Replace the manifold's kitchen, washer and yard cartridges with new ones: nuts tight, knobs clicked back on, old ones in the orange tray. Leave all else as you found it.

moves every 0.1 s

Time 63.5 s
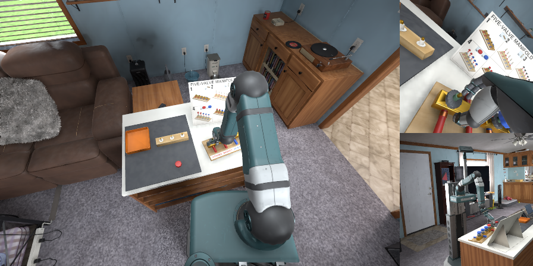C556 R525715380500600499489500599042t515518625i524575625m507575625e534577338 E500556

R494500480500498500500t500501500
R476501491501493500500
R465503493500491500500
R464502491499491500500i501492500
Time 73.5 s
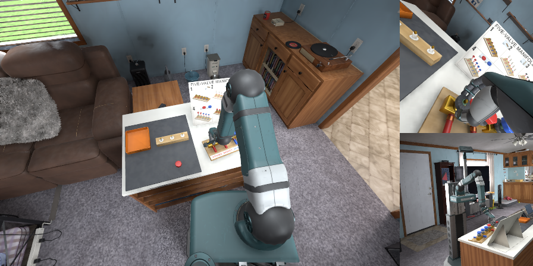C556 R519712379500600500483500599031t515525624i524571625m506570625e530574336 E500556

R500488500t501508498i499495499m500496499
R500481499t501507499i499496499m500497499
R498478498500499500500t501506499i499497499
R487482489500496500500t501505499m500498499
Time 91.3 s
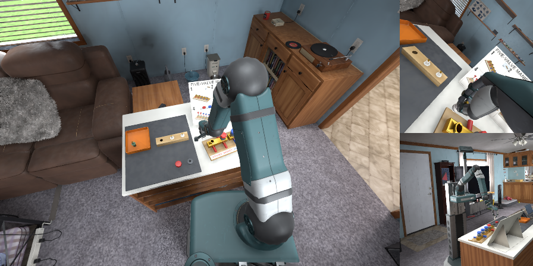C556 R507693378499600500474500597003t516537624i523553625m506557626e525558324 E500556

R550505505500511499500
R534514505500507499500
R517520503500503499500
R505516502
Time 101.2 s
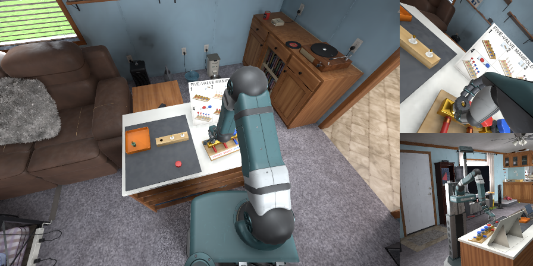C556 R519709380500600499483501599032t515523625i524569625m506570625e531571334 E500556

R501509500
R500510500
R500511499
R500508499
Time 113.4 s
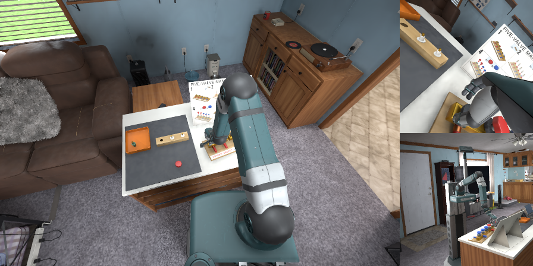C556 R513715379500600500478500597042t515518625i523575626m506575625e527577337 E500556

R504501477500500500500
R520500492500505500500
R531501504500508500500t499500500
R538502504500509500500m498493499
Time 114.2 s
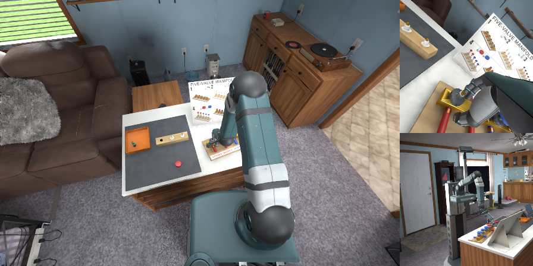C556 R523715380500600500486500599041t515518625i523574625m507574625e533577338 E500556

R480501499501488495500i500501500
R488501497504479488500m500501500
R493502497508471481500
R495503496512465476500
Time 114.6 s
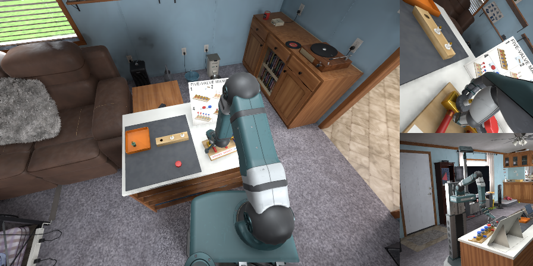C556 R519715379519598511454499589042t515518625i524576625m506575625e528577337 E500556

R496503496515465475500t500506500i500495500m500495500
R498503495516471478500
R498503496513480485500t500506500m500495500
R499502498508490492500t500503499i500499500m500498499
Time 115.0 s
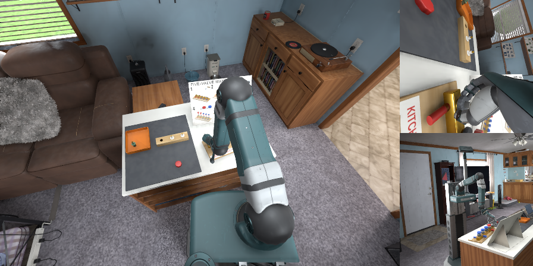C556 R518716379535584540424500565034t515523625i524572625m506572626e525581338 E500556

R501501500498503503500t501513497i500495499m500494498
R502500503487519514500t502522493i499490498m500489496
R503499505482531524500
R504498505482540529500t503521493i498490497m499488496
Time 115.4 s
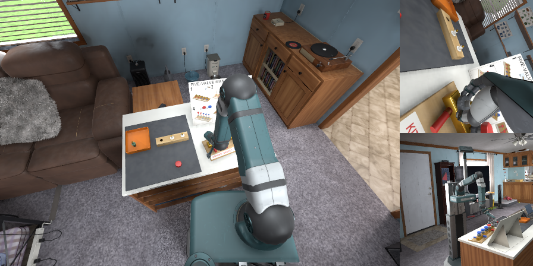C556 R518716379522596515448498586030t512526624i524570625m507572625e527578338 E500556

R506499504486545531500t506522493i498490497m499488496
R508500503491547532500t506520494
R509501501497544531500t506519495i499493499
R509502499501539529500t507518495
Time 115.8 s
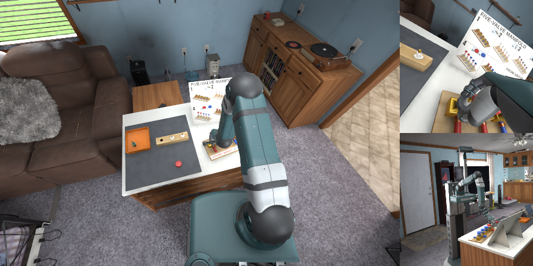C556 R518715379480598503511499599029t510527623i525569625m507573625e531578338 E500556

R507502498503527521500t509517496m499488497
R506502498502513510500t511515496i497493498m499489497
Rt507513497i498495498m499491498
Rt506511498
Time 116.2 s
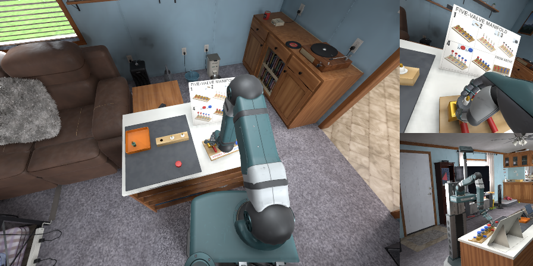C556 R519715379467594510528500596030t515527624i524570625m507573625e532580339 E500556

hold
Rt502505499i499497500m500495499
Rt499500500i500500501m501500500
R503499499499499498500t499498500i500502500m500502500
R502495500498495495500t500496500i500504500m500504500
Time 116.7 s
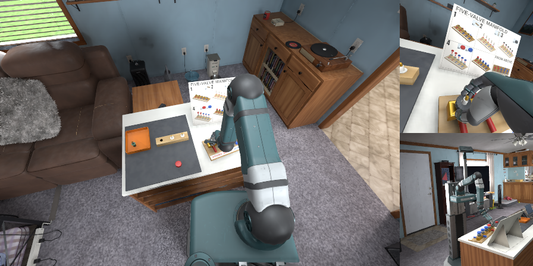C556 R519715379469595508526500597034t515525624i525573626m507575626e532580339 E500556

R500490500498491492500
R499487501498487490500m500502500
R498486501499486489500t500497500m500498500
R498485501499485489500t500497500m499498500
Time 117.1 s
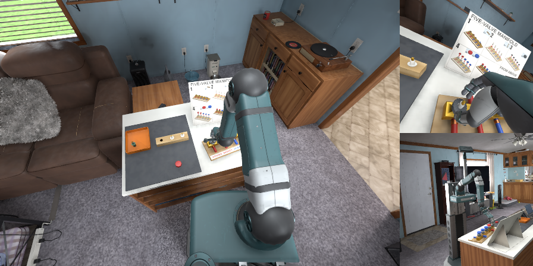C556 R519709379482598502508500600039t515521624i524575626m507576626e532573336 E500556

R498485500499485489500t500497500
R497485500500485489500
R493486497500485491500t500498500i499500500
R487489493501486493500
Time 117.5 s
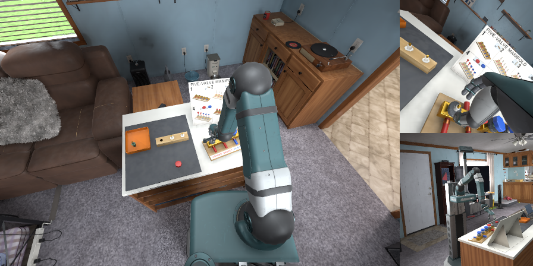C556 R518703378497600500486500599042t515519624i524575626m506576626e531566331 E500556

R478493486501488495500
R466497479500488498500
R458500474500488500500
R456500472500488500500
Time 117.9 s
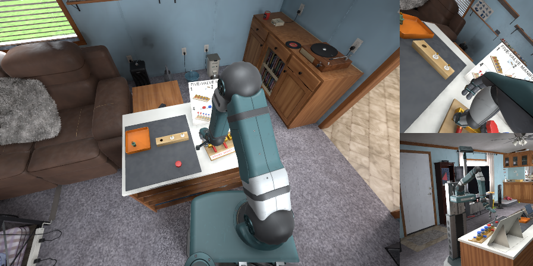C556 R504701369500600500468500595042t515518624i523575626m506576626e523563327 E500556

R455500471500487500500
R454500470499487500500
R452501470499487501500
R452502470500487501500
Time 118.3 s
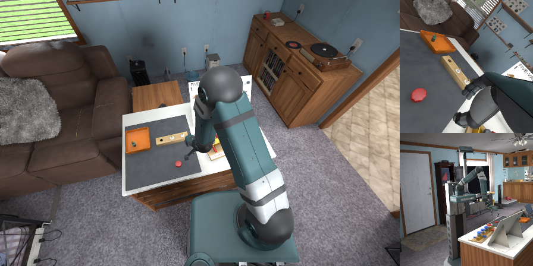C556 R485701357500600500451500587042t515518624i523575626m506576626e512562322 E500556

R455507471500487500500t500498501i500502500m500502500
R459516474500488500500
R466522478500490500500t500497500i500504500m500504500
R475523484500494501500
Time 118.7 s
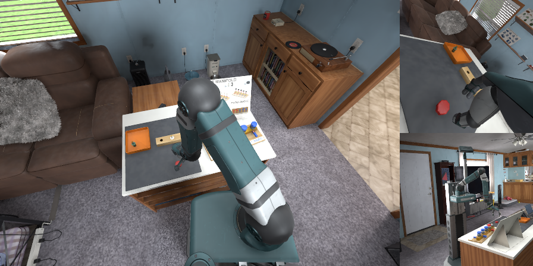C556 R470707347501600500437500578048t515516625i523578626m506579626e500567318 E500556

R486519490499497501500
R494511496
R498505498500499500500
hold
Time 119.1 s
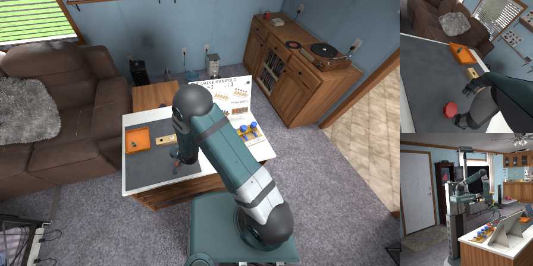C556 R467711346500600500435500576050t514515624i523579626m506580626e495572319 E500556

hold
hold
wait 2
R500514500
R500526500t501502500m500499500
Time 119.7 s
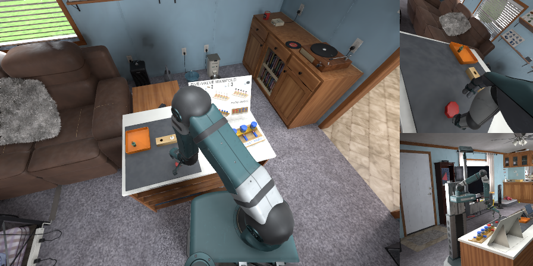C556 R467715346500600500435500576050t514515624i524579626m506580626e495573320 E500556

R500530500t501506500i500497500m500497500
R500526500t501502500
R501520499t500504500
R501515500t500504500i500495500m500495500
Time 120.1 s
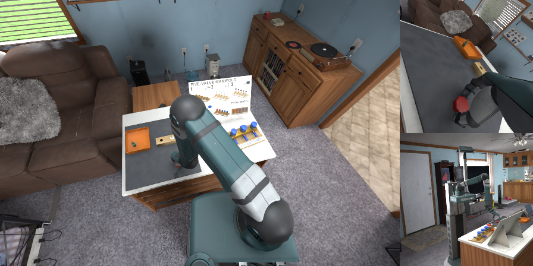C556 R467724346500600500435500576043t515519624i523577626m506577626e492584323 E500556

R500509500i500495500m500495500
R500505500t500504500i500495500m500495500
Rt500503500i500495500m500495500
R500501500t500501500i500499500m500499500
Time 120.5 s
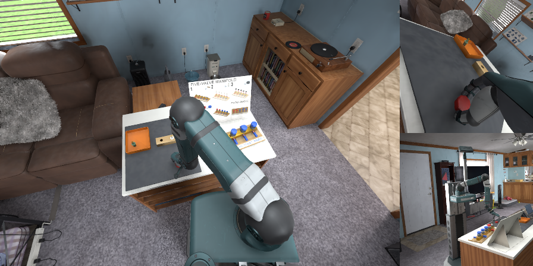C556 R467726346500600500435500576034t515522624i524570626m506571626e491586324 E500556

Rt500505499i500498499m500497499
Rt500510498i500496499m500496498
R500499500t501511498i500495499m500495498
R500490500t501511498i499494499m500494498
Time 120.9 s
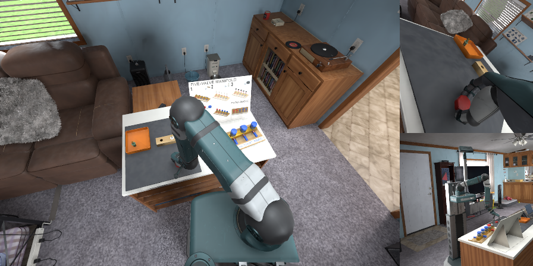C556 R467725346500600500435500576031t515524624i524570625m506571625e491586323 E500556

R501478500
R505465503500502500500m500493499
R511457506500503500500
R519458512500506500500
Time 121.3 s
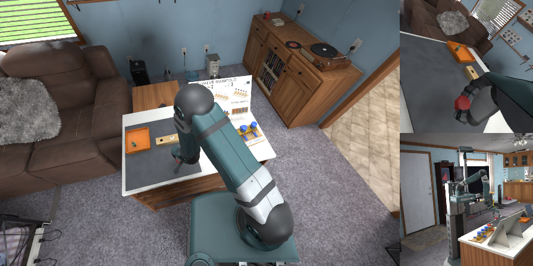C556 R470709348500600500438500578031t516524624i523569625m506570626e496572320 E500556

R528464518500508500500
R536478524500511500500
R542490528500513500500
R545498529500513499500
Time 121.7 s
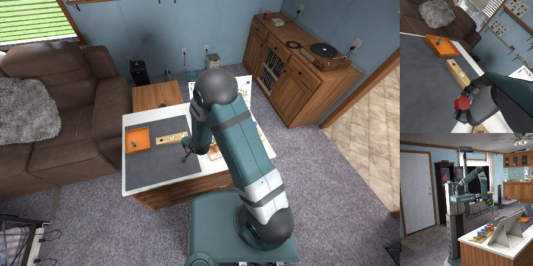C556 R485701358499600500452500588031t516524624i523569625m506570626e509562320 E500556

R547501530500513499500
R547503530500514500500
R548503530500514500500
R548503530500513499500
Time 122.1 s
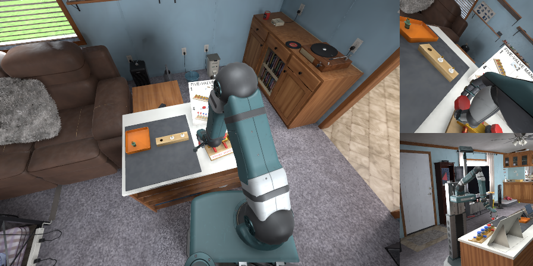C556 R504701370499600500470500595031t516524624i523569625m506570626e521563326 E500556

R546503529500512499500
R538502524500510499500
R529502518501507500500
R517503510501504500500
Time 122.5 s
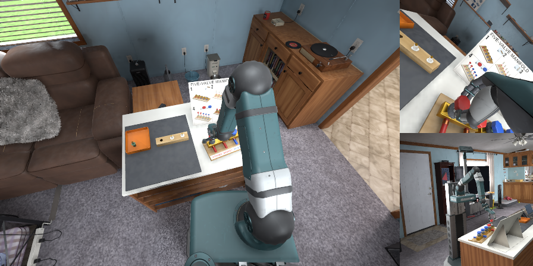C556 R518702379500600500483500599031t516524624i523569625m506570626e530564330 E500556

hold
R503502501t500511497i500495499
R502502500
R501502500
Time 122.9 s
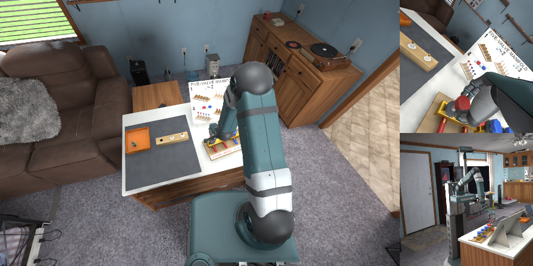C556 R519702379500600500483500599031t516524624i524569625m506570626e531565331 E500556

hold
hold
R499506501500499499500
R499511502500498499500
R499512502501498499500
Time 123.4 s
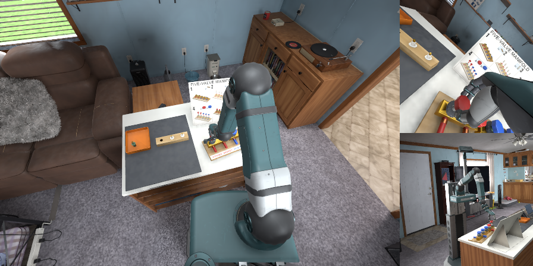C556 R519704380501600500482500598031t515524624i524569625m506570626e531567332 E500556

R500510501
R500508500
R500507500t500508498i499497499m500495498
R500505500t500503500i500499500m500498500
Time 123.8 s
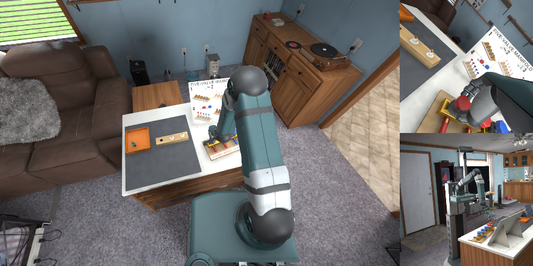C556 R519708380501600501481499598031t515524624i524569625m506570626e530570334 E500556

Rt500499500i500501500m500501500
Rt500497500i500504500m500504500
hold
Ri500502500
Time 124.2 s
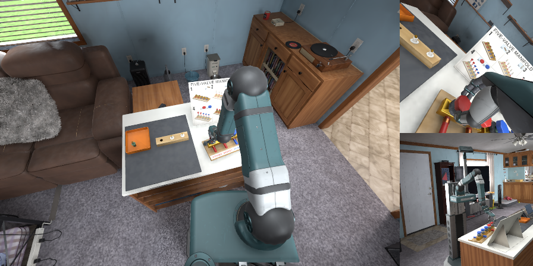C556 R519708380501600501481499598037t515521624i524572625m506573626e531570334 E500556

Ri500501500
Ri500501500
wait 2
R501493499499501501500
R501486499499502501500m500499499
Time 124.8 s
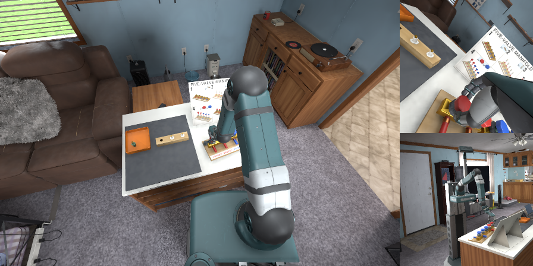C556 R519707380501600501482500598038t515520624i524573625m506574626e531569333 E500556

R501489499t500508499i500497500m500495499
R500496499t500502500i500498500m500497500
Rt501511498i499495499m500495499
Rt500498501i500501500m500501500
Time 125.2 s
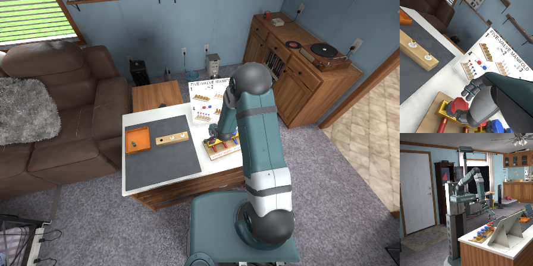C556 R519704379500600500483500598030t515525623i524571625m506570625e531566331 E500556

R501502500t500508499i500496500m500496499
Rt499498501i500499501m500499501
R500501500t500508498i500496499m500496499
Rt500497501i500501500m500501501
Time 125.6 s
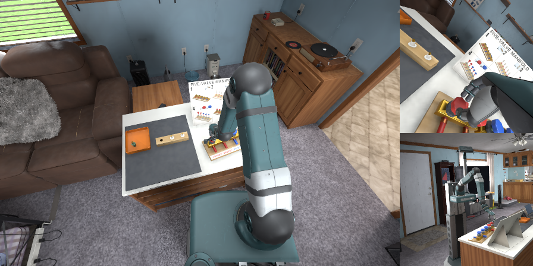C556 R519704379500600500483500598022t515530623i524567625m506567624e531566332 E500556

Ri500500501
Rt500504500i500497500m500497500
Rt500500501i500497500m500498500
Rt501510498i500495499m500494499
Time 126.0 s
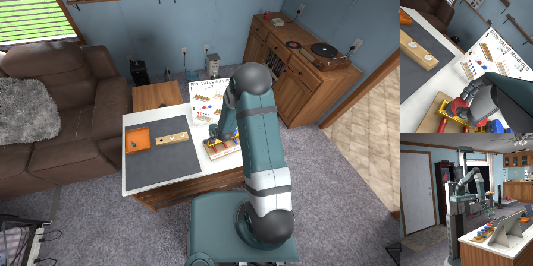C556 R519704379500600500483500598020t515530624i524566625m506566625e531566332 E500556

Rt500500501i500497500m500497500
Rt500509498i500496499m500496499
Rt499497501i500499501m500500501
Rt500508498i499496499m500496499
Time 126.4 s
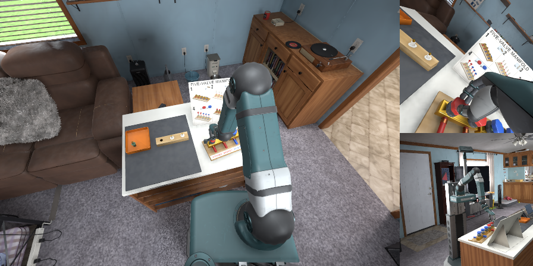C556 R519704379500600500483500598013t515535623i524563625m506562625e531566332 E500556

Rt500498501i500498501m500498501
R500503500t500505499i500498499m500498499
R500504500t500496502i501500501m500500501
R500507500t500506498i500497499m500497499
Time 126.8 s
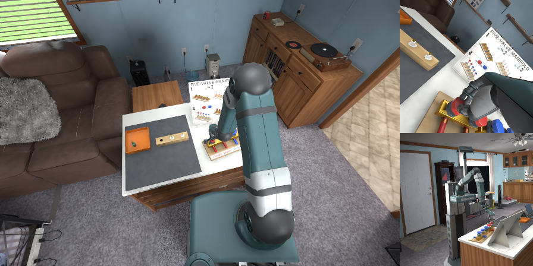C556 R519704380500600500483500598008t516537624i524559625m506560625e531567332 E500556

R500511500t501511496i499495498m500494498
R500516499t501509497i499496499m500495498
R501519499t500505499i499497500m500498500
R502518497i500500501
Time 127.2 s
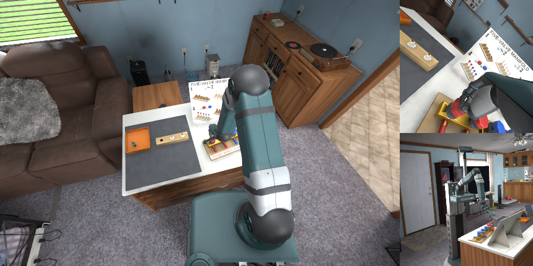C556 R518705381500600502483498598000t516544621i523555623m506554623e531568334 E500556

Rt500498501m500502501
Rt500496501i501502501m500503501
Rt499494502i501503502m500504502
R502517497t499493503
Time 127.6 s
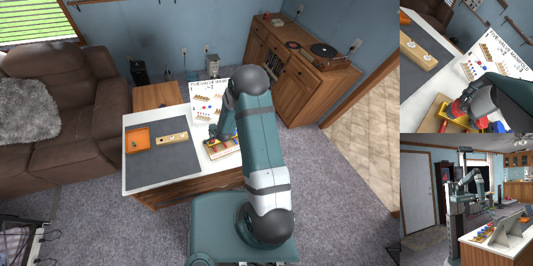C556 R518705381499600502483498599000t516544621i523555623m506554622e531568334 E500556

R502509497t499494502
R502502496t499495502
R501500497t499494502i501504501m500504501
R501500498t500491502i501506501m500506501
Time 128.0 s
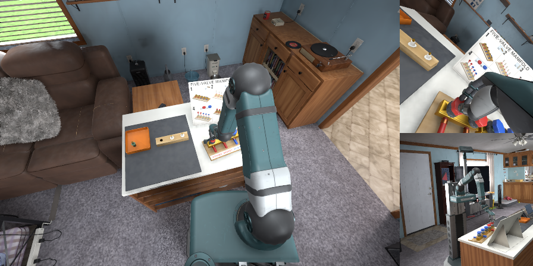C556 R519704379500600500483500599005t515538623i524558625m506559624e531567332 E500556

R500500499t500490502i500507501m500507501
Rt500492501
Ri500503500
hold
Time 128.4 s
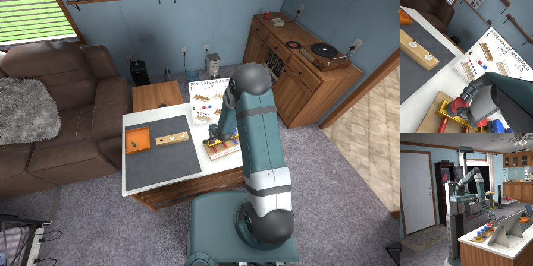C556 R519704379500600500483500598020t515529624i524564625m506565625e531567332 E500556

hold
Rt500497500i500503500m500503500
hold
R501501500
hold
Rt500496500i500503500m500503500
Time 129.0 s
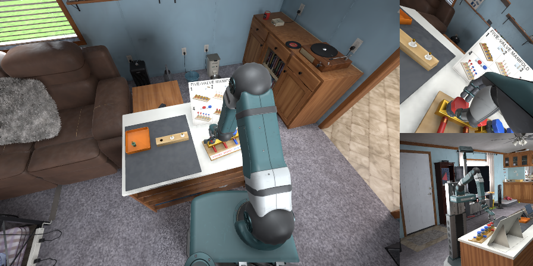C556 R519704379500600500483500598026t515527624i524567625m506568625e531567332 E500556

hold
Rt500497500
hold
Rt500497500i500503500m500503500
R500503500
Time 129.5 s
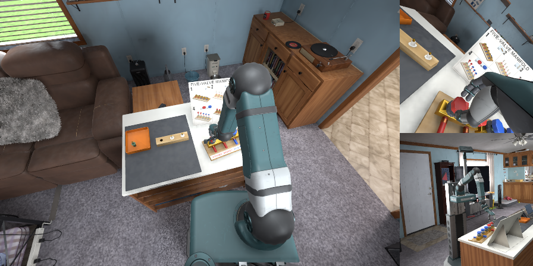C556 R519704379500600500483500598033t515523624i524571625m506571625e531567332 E500556

R500506500t500497500i500503500m500503500
R500510500
R500512500t500504500i500496500m500495500
R500510500t501505500i500498500m500497500
